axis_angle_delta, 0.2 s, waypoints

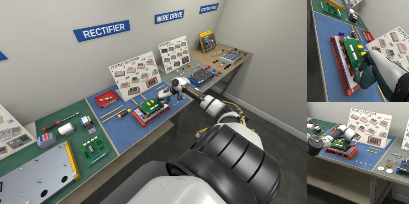R 425 -447 82, 6 6 -100, 72 69 9, 2, tips 17 34 106, 19 57 108, 6 43 71, -10 40 63, -21 39 57. Base. Head -40 48. Camera 51 -57 699, 51 -43 -74, -64 -77 0

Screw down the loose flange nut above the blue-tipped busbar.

position: -0.1 -0.1 -0.1; rotation: -0.02 0.03 -1.00 5.7; gripper: 0.0; thumb: 0.0 0.7 -0.3; index: 0.2 -0.9 -0.4; middle: 0.0 0.0 -0.2; ring: 0.0 0.0 -0.3; little: 0.1 0.0 -0.1
base: 0.0 0.0 0.0
